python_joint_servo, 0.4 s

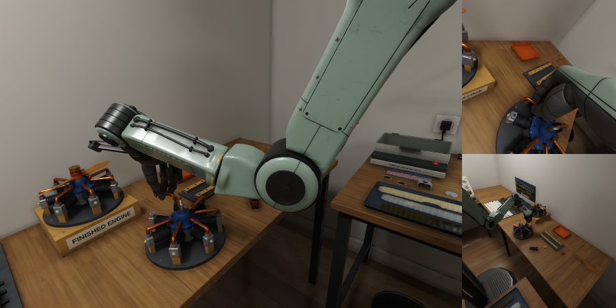R joints -21 16 91 -39 -103 79, 599 69 128, 1 0 -100, 37 -93 1, 3, tips 20 44 149, 30 66 150, 8 66 149, -13 50 68. Torso joints 734. Base. Camera 51 380 475, 62 -68 -38, -75 -66 -5
arm.servo_j([-0.371, 0.284, 1.596, -0.674, -1.806, 1.375])
arm.gripper.move(0.003)
arm.move_thumb(0.020, 0.044, 0.149)
arm.move_index(0.030, 0.066, 0.150)
arm.move_middle(0.008, 0.066, 0.149)
arm.move_ring(-0.013, 0.050, 0.068)
torso.move(0.734)
base.move(0.000, 0.000, 0.000)

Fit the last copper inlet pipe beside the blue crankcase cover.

arm.servo_j([-0.423, 0.255, 1.565, -0.657, -1.760, 1.409])
arm.gripper.move(0.000)
arm.move_thumb(0.022, 0.063, 0.141)
arm.move_index(0.028, 0.055, 0.146)
arm.move_middle(0.007, 0.056, 0.145)
arm.move_ring(-0.013, 0.052, 0.067)
